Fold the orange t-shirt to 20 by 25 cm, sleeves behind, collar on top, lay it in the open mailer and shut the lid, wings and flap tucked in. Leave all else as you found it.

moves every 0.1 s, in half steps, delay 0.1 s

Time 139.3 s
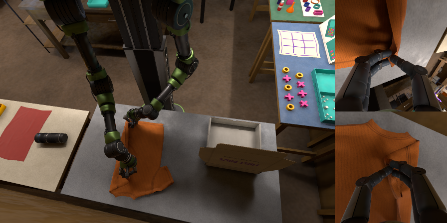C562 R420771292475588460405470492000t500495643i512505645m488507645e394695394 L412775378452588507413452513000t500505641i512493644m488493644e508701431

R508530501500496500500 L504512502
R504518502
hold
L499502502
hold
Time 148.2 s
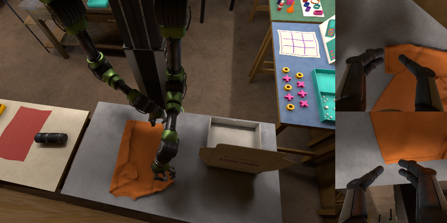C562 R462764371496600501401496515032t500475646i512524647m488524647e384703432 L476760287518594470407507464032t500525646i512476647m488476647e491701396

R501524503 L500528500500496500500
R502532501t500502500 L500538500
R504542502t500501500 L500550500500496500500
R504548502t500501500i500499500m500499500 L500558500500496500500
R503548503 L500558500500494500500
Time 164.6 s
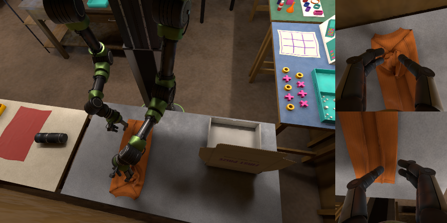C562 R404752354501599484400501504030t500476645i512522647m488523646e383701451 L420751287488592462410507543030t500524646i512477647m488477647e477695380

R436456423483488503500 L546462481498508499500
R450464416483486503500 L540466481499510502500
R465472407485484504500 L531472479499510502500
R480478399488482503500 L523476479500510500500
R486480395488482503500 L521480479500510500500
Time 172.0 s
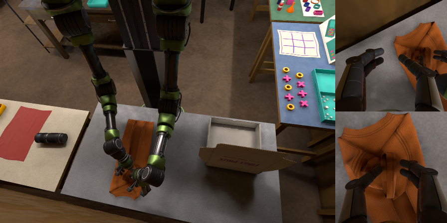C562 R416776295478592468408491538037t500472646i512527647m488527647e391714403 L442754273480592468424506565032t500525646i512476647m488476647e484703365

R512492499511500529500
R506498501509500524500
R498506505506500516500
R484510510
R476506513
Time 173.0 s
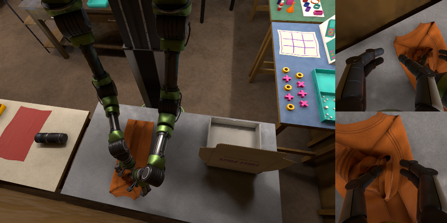C562 R412777297461589475411472537037t500472646i512527647m488527647e393713400 L442754273480592468424506565032t500525646i512476647m488476647e484703365

R469500515
R469498515
R469498515
R469496515
R470488513
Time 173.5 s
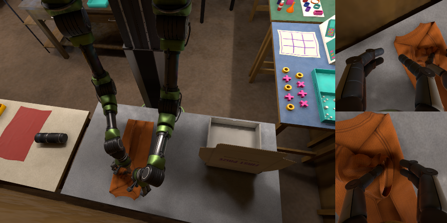C562 R405777300461589475411472537038t500472646i512527647m488527647e391714404 L442754273480592468424506565032t500525646i512476647m488476647e484703365

R475484513
R478482510
R481484507
R486486507
R488486501501494498500
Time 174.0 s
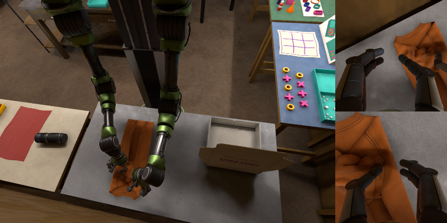C562 R400774302462589475411472537038t500472646i512527647m488527647e389715407 L442754273480592468424506565032t500525646i512476647m488476647e484703365

R490480489501484494500
R488476479500474491500t500501500i500499500m500499500
R486472472499468488500
R487472470499466488500
R487470470498466486500
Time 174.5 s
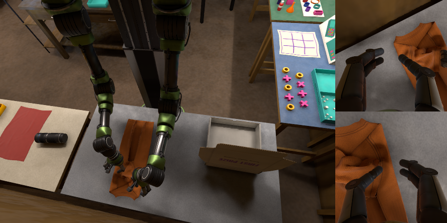C562 R398771299468590471407476526036t500473646i512526647m488526647e388715406 L442754273480592468424506565032t500525646i512476647m488476647e484703365

R487470470499466487500t500501500i500499500m500499500
R489470471499466487500
R487470470499466488500t500503499i500498499m500498499
R487472470499466488500t500501500i500499500m500499500
R487472470499466488500t500502500i500498500m500498500
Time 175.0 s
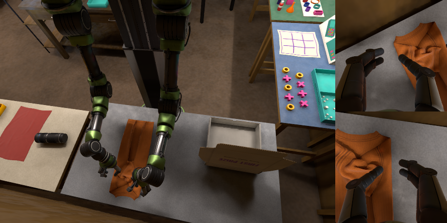C562 R396765292485592464401485503034t500474645i512525647m488525646e385713400 L442754273480592468424506565032t500525646i512476647m488476647e484703365

R487472470499466487500t500505499i500496499m500496499
R489476475499472488500t500500501i500499500m500499500
R494482484499482493500t500498500i500501500m500501500
hold
Rt500499500
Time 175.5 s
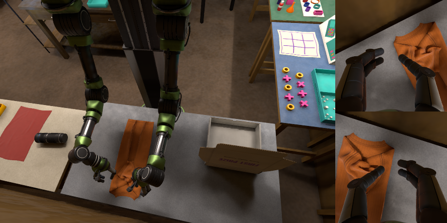C562 R394760286500592462402492482030t500476646i512523646m488523646e382709391 L442754273480592468424506565032t500525646i512476647m488476647e484703365

hold
hold
R500502500500498500500 L497506503
R502508496501494498500 L493512501
R502514490501490498500 L486522502
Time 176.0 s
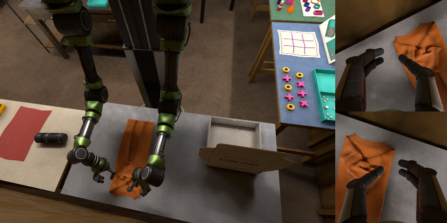C562 R394760286501592462402493480032t500475645i512524646m488524646e382709391 L442754273480592468424506565032t500525646i512476647m488476647e484703365

R505518485501488498500 L479530502502500501500
R506522481499486497500 L472538503
R507524479500482496500 L468544503
R506526476500482496500 L466546502501500503500
R507528475502480496500 L466548502503500503500
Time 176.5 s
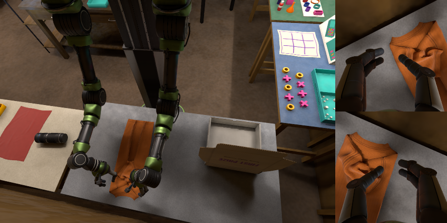C562 R395765282507592462405495470032t500475645i512524646m488524646e381706385 L437762273480593469424505565032t500525646i512476647m488476647e482702364

R505532478502482496500 L470550504
R506536483502486496500 L476552504
R504542491501492498500 L485550504
R503542497 L492546503
R502536501 L497538503
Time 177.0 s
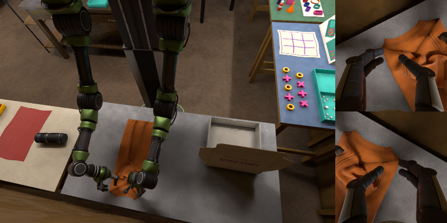C562 R396773278512593464408497461032t500475645i512524646m488524646e380700376 L432773273478593470424503565032t500525646i512476647m488476647e479699360

R501528503 L499528502
R501522503 L500522504
R501520503 L501520503
R501520503 L501520503
R499518502 L501518503
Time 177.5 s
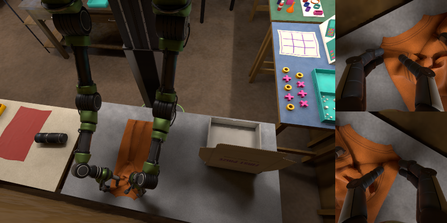C562 R396779278512593464408497461032t500475645i512524646m488524646e380698373 L432779273478593470424503565032t500525646i512476647m488476647e478697358

L501512503
hold
R500502504
Rm500500501 Lt500500499
hold
Rt500502500i500498500m500498501 Lt500499500m500501500
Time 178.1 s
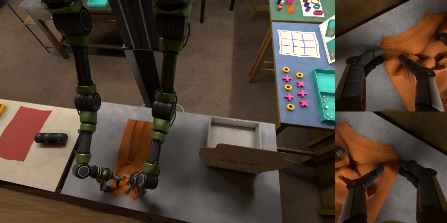C562 R396780278512593464408497461032t500475645i512524646m488523646e379697371 L432780273478593470424504565032t500525645i512476647m488476646e478696356

Rt500506498i500496499m500497499 Lt500494499i500504499m500504499
Rt500511497i500492498m500493498 Lt500489497i500508498m500508498
Rt500513496i500491498m500490497 Lt500486495i500511497m500511497
Rt500508498i500494499m500493499 Lt500491497i500508498
Rt500506498i500494499m500493499 Lt500494499i500506499m500506499
Rt500502500i500497500m500497500 Lt500499501i500502500m500502500
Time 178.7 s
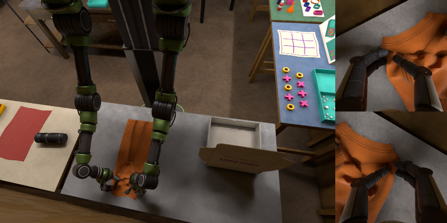C562 R396781278512593464408497461010t500488642i512514644m488516644e380697372 L432781273478593470424504565009t500512641i512486644m488486644e478696356

Rt500499502i500500501m500499501 Lt500502502i500499501m500500501
hold
Rt500498502 Lt500503502m500499502
Rt500501500i500499500m500499500 Lt500499500i500501500m500502501
Rm500499501 Lt500495499i500504500m500504500
Rt500500501 Lt500495499
Rt500503499i500497500m500497500 Lt500492497i500507498m500507498
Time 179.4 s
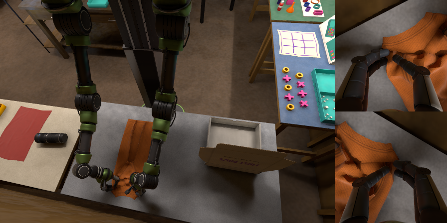C562 R396781278512593464408497461008t500488643i512513645m488513645e380697372 L432781273478593470424504565006t500511643i512488645m488488645e478696356

Rt500507497i500494498m500494498 Lm500507498
Rt500513494i500490496m500489496 Lt500492497i500507498m500508498
Ri500491497
Lt500494498
Rt500513493i500490496m500488495 Lt500489495i500509496m500511496
Rt500514493i500490495m500487495
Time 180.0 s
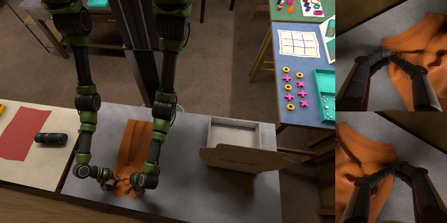C562 R396781278512593464408497461000t500494641i512506643m488509644e380697372 L432781273478593470424504565000t500506642i512493644m488491644e478696356

Rt500517491i500487494m500485494 Lt500483490i500514493m500516493
Rt500517490i500486494m500484493 Lt500481489i500515492m500517492
Rt500518490 Li500515493m500517492
Rm500483493
hold
Ri500486493
Rm500483492
Rt500519489
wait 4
R500492504497500501500 L500492504497500501500
R501482507496502500500 L501484507495498502500
R501468512491504500500t500517491i500488494m500485493 L501470512492496503500t500483491i500514494m500515493
R501456516487504501500t500511495i500492497m500489496 L501456516488496501500t500489495i500509496m500511496
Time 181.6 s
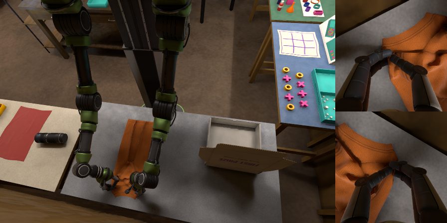C562 R396779278512592463408496461000t500495642i512505644m488508645e380698373 L432780273478592468424504565000t500506642i512493644m488492644e478698358

R503446521484506501500t500506498i500497499m500494498 L503444521486494502500t500494498i500505498m500506498
R504438524481506502500t500507497i500496498m500492497 L504436524481492502500
R504436530480508504500t500506498m500493498 L505436528479492502500t500493497i500506498m500508497
R504438535479508503500t500509496i500494497m500491496 L505438533477494503500t500490495i500508496m500510496
R505442542476506504500t500512494i500491496m500488495 L506442540475494502500t500487493i500511495m500512494
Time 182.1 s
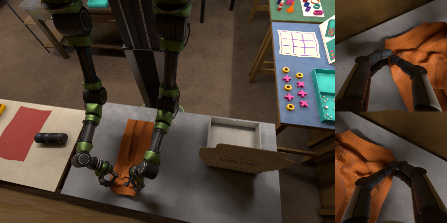C562 R397768282508587452406490466000t500494642i512506644m488509645e381708388 L432768277479588457421510560000t500506642i512493645m488492645e481707372

R505444546473504505500t500514493i500489495m500486494 L507444547473494501500t500485492i500513494m500514494
R505446551473504507500t500513493i500490495m500487494 L507446552473494501500t500482490i500515493m500516492
R506446553473504507500t500514493i500489495m500486494 L509448552471496500500t500483491i500514494m500515493
R506448553473504507500t500509496i500493497m500490496 L507448552471496502500t500483490i500515493m500516492
R506450553473504507500t500506497i500495498m500492497 L509450552471496500500t500487494i500511495m500512495
